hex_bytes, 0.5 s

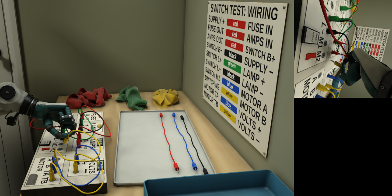R -234 409 859, 63 59 -51, 63 1 78, 0, tips 18 37 106, 19 51 108, 7 45 63, -10 43 56, -22 42 51. Base. Camera 503, 0 31 95, 100 0 0

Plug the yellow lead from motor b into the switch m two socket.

9028017EE80184B7FFFFF800800800800800800800800800800800800800800800800800800
